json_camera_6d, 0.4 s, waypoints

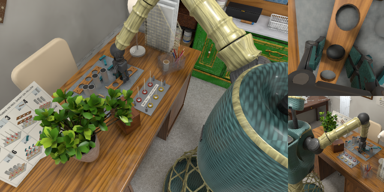R -147 -126 1233, 3 60 80, -80 -47 38, 55. Base. Camera 942, -3 -59 -80
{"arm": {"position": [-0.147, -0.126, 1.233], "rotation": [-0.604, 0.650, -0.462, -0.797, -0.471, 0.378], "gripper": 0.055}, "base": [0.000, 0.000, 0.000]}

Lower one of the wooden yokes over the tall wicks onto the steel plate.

{"arm": {"position": [-0.147, -0.131, 1.227], "rotation": [-0.604, 0.649, -0.463, -0.797, -0.471, 0.379], "gripper": 0.046}, "base": [0.000, 0.000, 0.000]}
